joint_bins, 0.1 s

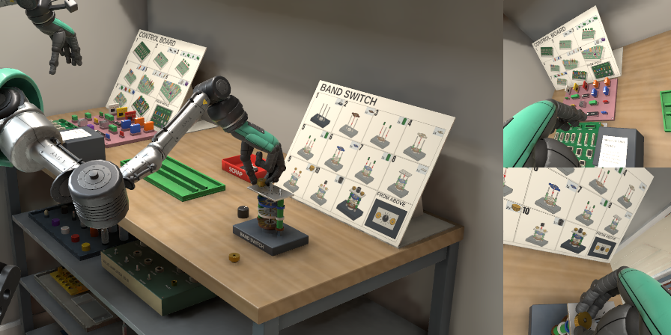R joints -45 56 79 111 49 -90 47, 284 -672 972, -1 1 -100, 38 -92 -1, 13, tips 14 33 124, 24 60 125, 6 62 125, -10 41 57, -22 41 51. L joints 121 13 -81 90 -105 96 -105, 506 -67 1127, 0 0 -100, -100 0 0, 96, tips 15 12 123, 21 -106 124, 4 -106 125, -13 -107 122, -28 -104 102. Torso joints 209. Base. Camera -1091 -1107 1525, 89 30 -34, 32 -95 1

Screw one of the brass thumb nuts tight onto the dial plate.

130 123 131 126 138 138 101 37 128 126 128 128 130 128 128 129 128 128 128 128 128 128 128 128 128 128 128 128 128 128 255 128 128 128 128 128 128 128 128 128 128 128 128 128 128 128 128 128 128 128
